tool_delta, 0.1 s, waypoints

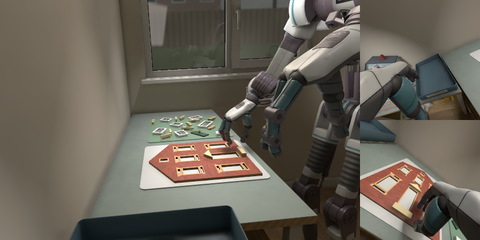R 220 358 967, -1 100 6, -99 0 -10, 36, tips 21 30 153, 30 86 155, 6 86 154. L 200 136 375, 0 100 0, 95 0 30, 119, tips 21 13 152, 30 -130 154, 6 -130 154. Base. Camera 418, -1 26 96, 100 5 0

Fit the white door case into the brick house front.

R444507502500501509519t500489500i500511500m500511500 L500500500500500500500 B500500500
